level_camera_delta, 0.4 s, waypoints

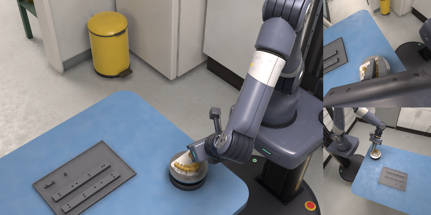R 96 956 780, -34 73 59, 87 1 49, 9. Base. Camera 1061, 0 72 70, 100 0 0

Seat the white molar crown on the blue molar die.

R504502500500500500498 B501500500
